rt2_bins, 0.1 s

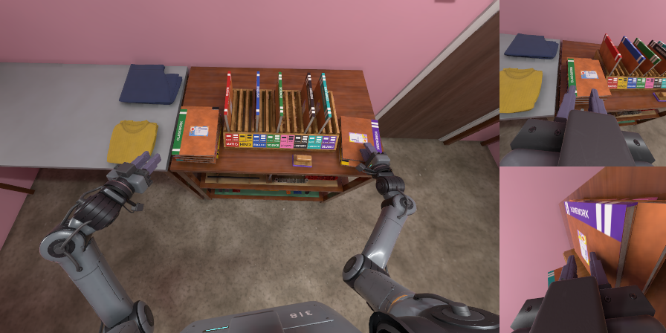R 510 -575 63, 92 -13 -36, -36 5 -93, 27. L 495 273 255, 83 -34 -44, -37 -93 0, 28. Base. Camera 215 -8 789, 36 -5 -93, -14 -99 0

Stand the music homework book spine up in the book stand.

0 125 128 128 128 128 128 180 128 128 128 128 128 128 180 128 128 128
